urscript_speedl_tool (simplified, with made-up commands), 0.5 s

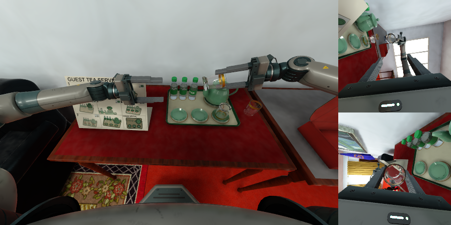R 226 300 446, -91 34 24, 34 94 -4, 69. L -38 305 374, 100 0 1, 0 -100 0, 90. Base. Head 0 50. Camera 590, 0 77 64, 100 0 0

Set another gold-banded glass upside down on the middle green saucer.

right: speedl(in_tool([-0.144, -0.049, 0.171, 0.53, -0.07, 0.05]), a=5)
right: rq_move(137)
left: speedl(in_tool([0.000, 0.000, 0.012, 0.00, 0.00, 0.00]), a=5)
left: rq_move(75)
set_base([0.000, 0.000, 0.000])
set_head([0.00, 0.00])
